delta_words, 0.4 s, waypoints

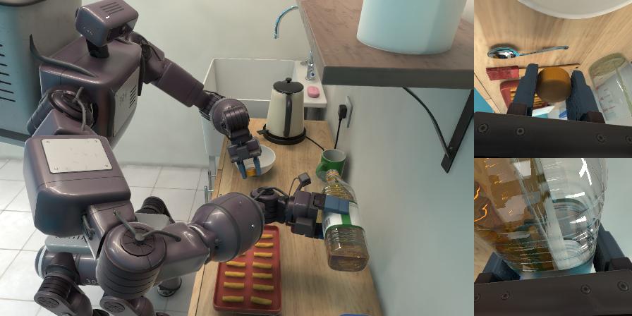R 230 560 562, 96 0 -28, -2 -100 -5, 76. L 47 664 878, 29 89 -35, 95 -31 -1, 36. Camera 761, 0 57 82, 100 0 0

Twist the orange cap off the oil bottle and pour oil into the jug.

R left 1 up 4 near 1 tipnear 2 close 10 L left 1 up 1 away 1 cw 1 close 35
